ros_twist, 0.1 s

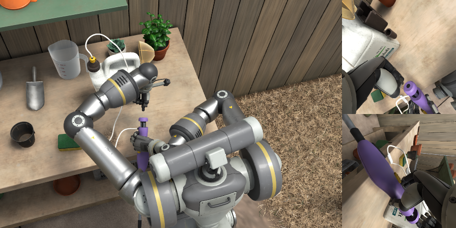R 444 143 94, 73 -19 -66, 21 98 -5, 25, tips 14 17 104, 18 54 105, 2 56 105, -9 56 102, -23 51 91. L 540 113 164, -60 15 -79, -80 -10 59, 0, tips 20 -38 69, 14 -41 105, 5 -37 63, -8 -33 57, -19 -32 52. Camera -242 321 1556, 46 -19 -87, -29 -96 6

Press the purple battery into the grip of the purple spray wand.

right_twist: {linear: {x: 0.000, y: 0.000, z: 0.000}, angular: {x: 0.00, y: 0.00, z: 0.00}}
right_gripper: {position: 0.010}
right_thumb: {thumb_x: 0.000, thumb_y: 0.000, thumb_z: 0.000}
right_index: {index_x: 0.000, index_y: 0.000, index_z: 0.000}
right_middle: {middle_x: 0.000, middle_y: 0.000, middle_z: 0.000}
right_ring: {ring_x: 0.000, ring_y: 0.000, ring_z: 0.000}
right_little: {little_x: 0.000, little_y: 0.000, little_z: 0.000}
left_twist: {linear: {x: -0.041, y: 0.018, z: -0.020}, angular: {x: 0.00, y: 0.00, z: 0.00}}
left_gripper: {position: 0.000}
left_thumb: {thumb_x: -0.004, thumb_y: 0.010, thumb_z: 0.002}
left_index: {index_x: 0.000, index_y: 0.000, index_z: 0.000}
left_middle: {middle_x: 0.000, middle_y: 0.000, middle_z: 0.000}
left_ring: {ring_x: 0.000, ring_y: 0.000, ring_z: 0.000}
left_little: {little_x: 0.000, little_y: 0.000, little_z: 0.000}
